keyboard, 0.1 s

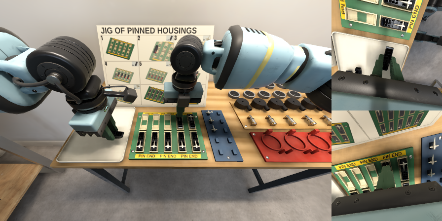R 51 319 278, 0 100 0, 100 0 0, 0. L -161 297 182, 0 100 0, -4 0 -100, 18. Base. Head 0 48. Camera 356, 0 74 68, 100 0 0

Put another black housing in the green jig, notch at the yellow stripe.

R> f3 L> d5 w2 e5 x5
